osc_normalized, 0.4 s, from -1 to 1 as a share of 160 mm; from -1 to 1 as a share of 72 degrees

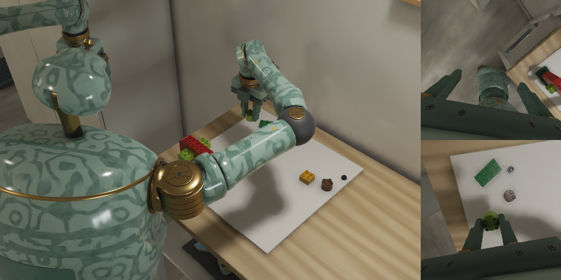R 609 -299 866, 0 0 -100, -45 -89 0, 30. L 467 134 1037, 0 0 -100, 0 -100 0, 110. Base. Camera -535 -511 1822, 71 21 -67, 25 -97 -4

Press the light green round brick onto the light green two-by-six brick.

[-0.480, 0.319, 0.294, -0.001, -0.004, -0.034, 0.99, 0.000, 0.000, 0.000, 0.000, 0.000, 0.000, -1.00, 0.000, 0.000, 0.000]
